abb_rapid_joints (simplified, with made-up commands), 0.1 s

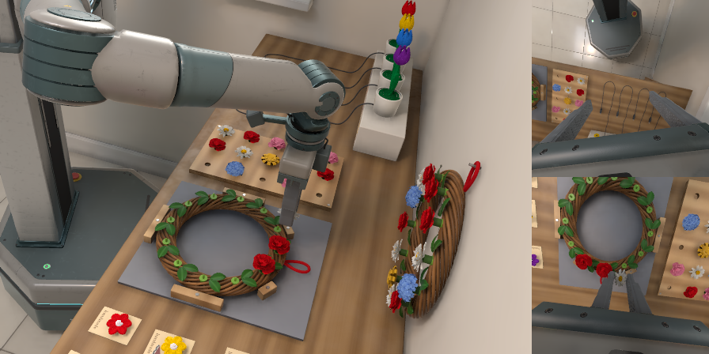R joints -38 110 28 100 -76 76 -140, 516 -557 92, 0 1 -100, 35 94 1, 27. L joints 121 16 -85 107 -57 93 -87, 441 -10 313, 0 0 -100, 0 100 0, 128. Torso joints 585. Camera 346 -1194 728, 14 75 -65, 99 -8 12
T_ROB_R: MoveAbsJ [-37.9,109.8,28.5,100.2,-76.1,76.3,-140.3], v10, fine, tool0;
T_ROB_R: g_MoveTo 27.1;
T_ROB_L: MoveAbsJ [121.5,16.2,-85.5,107.0,-57.2,93.2,-87.0], v10, fine, tool0;
T_ROB_L: g_MoveTo 128.0;
Set_torso [585.3];

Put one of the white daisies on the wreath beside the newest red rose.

T_ROB_R: MoveAbsJ [-30.6,100.4,27.0,99.2,-81.8,84.7,-145.9], v400, fine, tool0;
T_ROB_R: g_MoveTo 24.5;
T_ROB_L: MoveAbsJ [121.4,16.2,-85.5,107.0,-57.2,93.2,-87.0], v10, fine, tool0;
